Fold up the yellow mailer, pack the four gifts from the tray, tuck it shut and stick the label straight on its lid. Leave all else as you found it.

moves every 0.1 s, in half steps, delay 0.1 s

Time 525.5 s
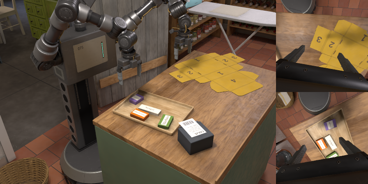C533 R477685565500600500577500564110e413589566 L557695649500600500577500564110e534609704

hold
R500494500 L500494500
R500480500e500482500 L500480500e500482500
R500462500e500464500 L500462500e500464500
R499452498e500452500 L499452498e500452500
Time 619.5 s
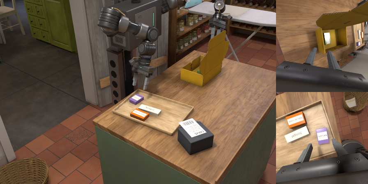C533 R488709584478594475425500566066e456611587 L614686685480582446418456464036e624622786

R493526495498504501500
R487552487498506501500
R485568484
R485566484500502500500
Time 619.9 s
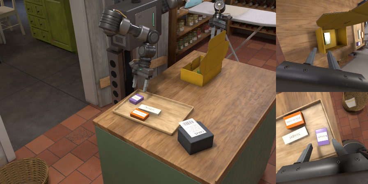C533 R487715583476594474426500568066e457617584 L614686686480582446418457464036e624622786

R486554486
R488540489e501524492
R493522495
hold
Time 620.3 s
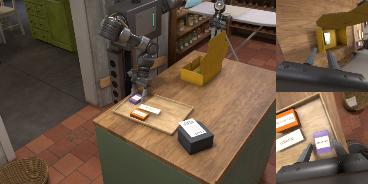C533 R484726580476594475427500568066e457623582 L614686685480582446418457464036e624622786

hold
R500500500500500500496
hold
hold
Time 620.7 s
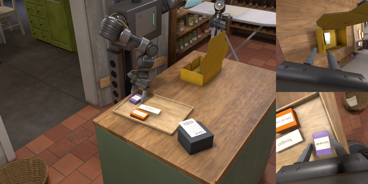C533 R484726580476594475427500568063e457623582 L614686685480582446418457464036e624622786

R500498500500500500496
hold
R500500500500500500496
R500500500
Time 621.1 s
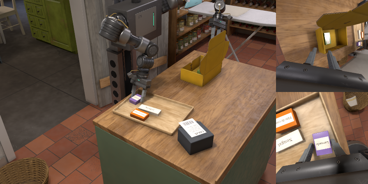C533 R484726580476594475427500568055e457623582 L614686685480582446418456464036e624622786

R500500500500500500496
hold
R500500500500500500496
hold
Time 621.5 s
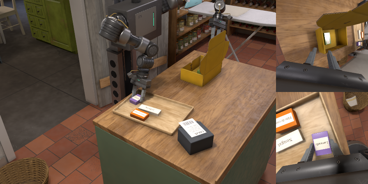C533 R484726580476594475427500568050e457623582 L614686685480582446418457464036e624622786

hold
R498498501
R498486501
R500468500
R500436500
R501414502
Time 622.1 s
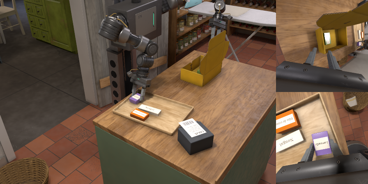C533 R484722580476594475427500568050e455619583 L614686685480582446418457464036e624622786

R500434503
R500472500
hold
R500502497
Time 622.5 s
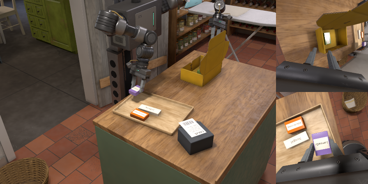C533 R484711580476594475427500568050e452614585 L614686686480582446418456464036e624622786

hold
hold
R500498503
R500498503
